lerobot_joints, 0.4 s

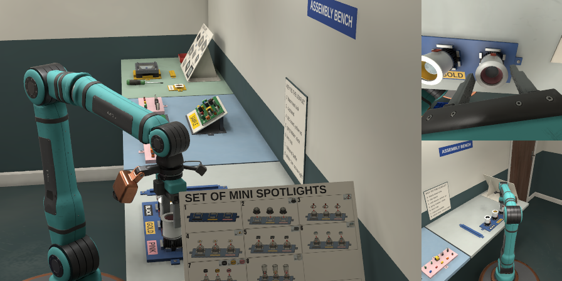R joints 55 -10 111 0 79 112, 341 -398 98, 0 1 -100, 22 -97 -1, 70. Base. Camera 118 -1952 858, 20 92 -33, 98 -21 -1
{"j1.pos": 54.8, "j2.pos": -10.2, "j3.pos": 111.2, "j4.pos": 0.0, "j5.pos": 79.2, "j6.pos": 112.3, "grip.pos": 64, "forward.pos": 0.0, "left.pos": 0.0, "turn_left.pos": 0.0}

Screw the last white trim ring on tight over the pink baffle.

{"j1.pos": 54.9, "j2.pos": -10.2, "j3.pos": 111.3, "j4.pos": 0.2, "j5.pos": 79.0, "j6.pos": 54.4, "grip.pos": 64, "forward.pos": 0.1, "left.pos": 0.2, "turn_left.pos": 0.0}
